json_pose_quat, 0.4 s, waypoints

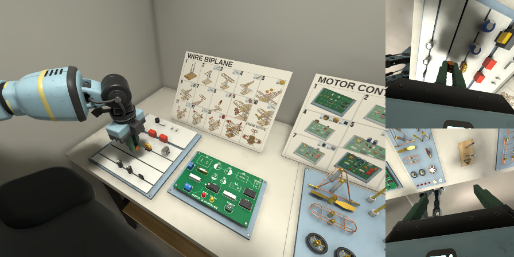R 413 -384 324, 0 0 -100, 0 -100 0, 110. L 415 422 57, 1 0 -100, 99 12 1, 13. Base. Head 31 41. Camera 172 44 490, 64 39 -66, 52 -85 0
{"right": {"position": [0.413, -0.384, 0.324], "rotation": [0.000, -1.000, 0.000, -0.001], "gripper": 0.110}, "left": {"position": [0.415, 0.422, 0.057], "rotation": [0.003, 0.663, 0.748, 0.004], "gripper": 0.013}, "base": [0.000, 0.000, 0.000], "head": [0.548, 0.720]}

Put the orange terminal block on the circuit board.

{"left": {"position": [0.445, 0.305, 0.068], "rotation": [0.003, 0.489, 0.873, -0.001], "gripper": 0.008}}
